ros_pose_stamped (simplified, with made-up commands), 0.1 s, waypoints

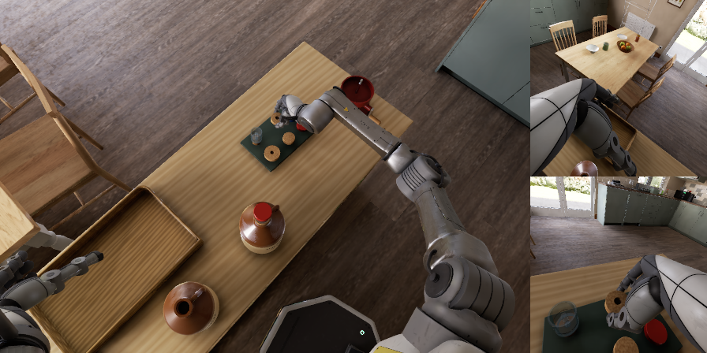R 632 -606 92, 33 21 -92, 57 -82 1, 22, tips 14 24 134, 16 78 135, 7 47 73, -11 44 65. L 649 48 633, 22 -70 -68, -78 -54 30, 104, tips 9 10 133, 25 -112 135, 7 -113 135, -11 -113 131. Camera 369 -45 1135, 17 -32 -93, -86 -51 2
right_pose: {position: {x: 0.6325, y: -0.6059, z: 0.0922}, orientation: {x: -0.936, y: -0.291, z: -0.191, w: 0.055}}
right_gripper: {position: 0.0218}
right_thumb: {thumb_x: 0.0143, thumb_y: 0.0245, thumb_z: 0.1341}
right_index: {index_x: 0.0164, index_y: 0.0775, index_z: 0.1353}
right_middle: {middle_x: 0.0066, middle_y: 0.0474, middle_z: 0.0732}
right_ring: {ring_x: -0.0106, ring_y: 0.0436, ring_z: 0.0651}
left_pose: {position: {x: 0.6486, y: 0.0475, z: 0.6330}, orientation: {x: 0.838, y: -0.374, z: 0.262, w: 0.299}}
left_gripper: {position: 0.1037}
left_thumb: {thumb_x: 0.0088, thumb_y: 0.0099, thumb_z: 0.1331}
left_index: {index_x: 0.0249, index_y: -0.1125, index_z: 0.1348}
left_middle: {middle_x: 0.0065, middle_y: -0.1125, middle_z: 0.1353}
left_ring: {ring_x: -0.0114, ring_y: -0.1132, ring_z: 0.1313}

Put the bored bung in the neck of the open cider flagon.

right_pose: {position: {x: 0.6249, y: -0.5220, z: 0.1517}, orientation: {x: -0.907, y: -0.371, z: -0.183, w: 0.074}}
right_gripper: {position: 0.0075}
right_thumb: {thumb_x: 0.0153, thumb_y: 0.0424, thumb_z: 0.1302}
right_index: {index_x: 0.0184, index_y: 0.0597, index_z: 0.1313}
right_middle: {middle_x: 0.0067, middle_y: 0.0475, middle_z: 0.0682}
right_ring: {ring_x: -0.0106, ring_y: 0.0449, ring_z: 0.0611}
left_pose: {position: {x: 0.6480, y: 0.0480, z: 0.6332}, orientation: {x: 0.837, y: -0.374, z: 0.263, w: 0.299}}
